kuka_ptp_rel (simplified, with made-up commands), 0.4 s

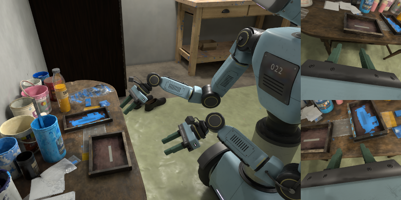R joints 14 13 20 95 31 -66 153, 550 -400 573, 77 10 -63, 13 -99 -1, 53. L joints 16 -1 -61 100 145 71 55, 436 -84 578, 86 -15 -48, -17 -99 0, 52. Torso joints 19. Camera 661 496 1166, -23 -82 -52, -96 27 0

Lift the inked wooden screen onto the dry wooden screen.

R: PTP_REL {A1 13.45, A2 0.52, A3 -3.11, A4 -23.26, A5 -0.40, A6 9.22, A7 -6.23}
